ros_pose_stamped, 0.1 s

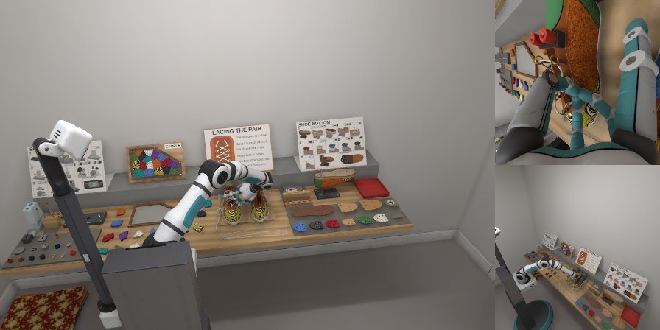R 604 -315 93, 38 60 -70, -70 -30 -64, 0, tips 0 -7 133, 99 -32 140, 5 6 134, -6 7 133, -96 -31 142. Base. Camera -833 -279 1203, 85 -6 -53, -10 -99 -5
pose: {position: {x: 0.6038, y: -0.3151, z: 0.0933}, orientation: {x: -0.807, y: 0.448, z: -0.024, w: 0.385}}
gripper: {position: 0.0000}
thumb: {thumb_x: 0.0000, thumb_y: -0.0068, thumb_z: 0.1330}
index: {index_x: 0.0990, index_y: -0.0323, index_z: 0.1404}
middle: {middle_x: 0.0052, middle_y: 0.0058, middle_z: 0.1337}
ring: {ring_x: -0.0056, ring_y: 0.0074, ring_z: 0.1333}
little: {little_x: -0.0958, little_y: -0.0310, little_z: 0.1422}
base: {forward: 0.0000, left: 0.0000, turn_left: 0.000}

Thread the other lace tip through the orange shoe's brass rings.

pose: {position: {x: 0.6056, y: -0.3261, z: 0.0946}, orientation: {x: -0.817, y: 0.427, z: -0.017, w: 0.387}}
thumb: {thumb_x: 0.0000, thumb_y: -0.0012, thumb_z: 0.1287}
index: {index_x: 0.0957, index_y: -0.0312, index_z: 0.1426}
middle: {middle_x: 0.0011, middle_y: 0.0013, middle_z: 0.1290}
ring: {ring_x: -0.0009, ring_y: 0.0018, ring_z: 0.1290}
little: {little_x: -0.0930, little_y: -0.0301, little_z: 0.1436}
base: {forward: 0.0000, left: -0.0001, turn_left: 0.000}
